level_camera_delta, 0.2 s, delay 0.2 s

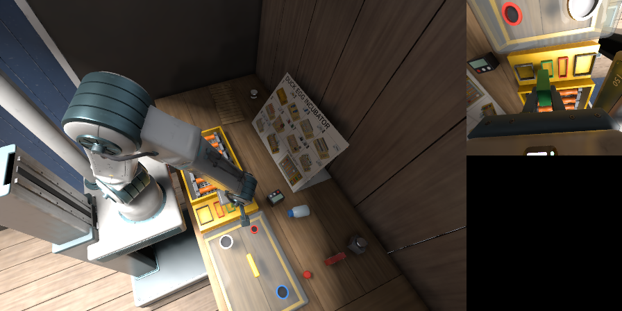R -2 742 322, -11 95 31, -94 1 -34, 23. Base. Camera 881, 0 83 55, 100 0 0

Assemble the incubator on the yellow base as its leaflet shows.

R488524499501495501490 B500500500
